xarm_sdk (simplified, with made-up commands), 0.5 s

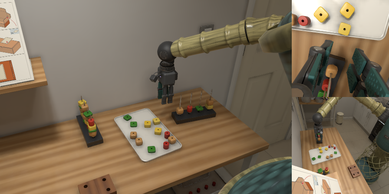R 844 -323 151, 0 0 -100, 98 -20 1, 37. Base. Camera 30 260 814, 72 -42 -55, -50 -86 1
arm.set_servo_cartesian([844.3, -323.4, 150.6, 179.7, 0.1, 78.4])
arm.set_gripper_position(283)
base.move(0.0, 0.0, 0.0)

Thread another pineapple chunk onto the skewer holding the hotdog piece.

arm.set_servo_cartesian([853.5, -286.8, 72.1, 179.8, -0.2, 78.9])
base.move(0.1, 0.0, 0.0)
